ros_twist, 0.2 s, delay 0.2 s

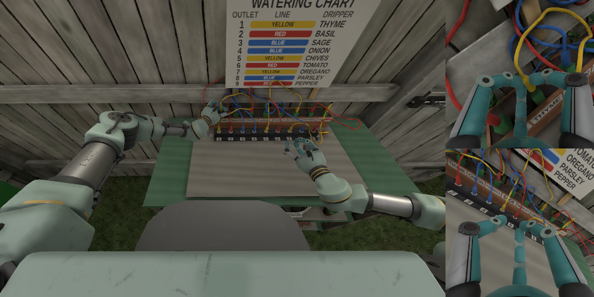R 480 -301 162, 97 10 -22, 10 -99 0, 17, tips 0 -34 147, 8 4 147, -6 4 146. L 749 15 140, 91 -39 -15, -39 -92 3, 7, tips 0 25 130, 5 1 132, -4 1 132. Base. Head 0 53. Camera 99 -2 632, 60 0 -80, 0 -100 0

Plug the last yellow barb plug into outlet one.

right_twist: {linear: {x: 0.000, y: 0.000, z: 0.000}, angular: {x: 0.00, y: 0.00, z: 0.00}}
right_gripper: {position: 0.016}
right_thumb: {thumb_x: 0.000, thumb_y: 0.000, thumb_z: 0.000}
right_index: {index_x: 0.000, index_y: 0.000, index_z: 0.000}
right_middle: {middle_x: 0.000, middle_y: 0.000, middle_z: 0.000}
left_twist: {linear: {x: -0.003, y: -0.001, z: 0.000}, angular: {x: 0.00, y: 0.00, z: 0.00}}
left_gripper: {position: 0.021}
left_thumb: {thumb_x: 0.000, thumb_y: 0.000, thumb_z: 0.000}
left_index: {index_x: 0.000, index_y: 0.000, index_z: 0.000}
left_middle: {middle_x: 0.000, middle_y: 0.000, middle_z: 0.000}
cmd_vel: {linear: {x: 0.000, y: 0.000}, angular: {z: 0.00}}
head: {pan: 0.00, tilt: 0.00}
